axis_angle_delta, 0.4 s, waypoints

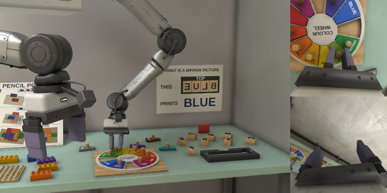R 550 -104 233, 2 6 -100, 45 -89 -5, 94. L 97 256 41, 32 -23 -92, -59 -81 0, 22. Base. Camera 1134 -282 413, -83 54 -15, 54 84 -1

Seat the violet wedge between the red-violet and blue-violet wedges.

right position: 0.0 0.0 0.0
left position: 0.0 0.0 0.8; rotation: -0.33 -0.93 -0.17 0.1; gripper: 2.6
base: 0.0 0.0 0.0
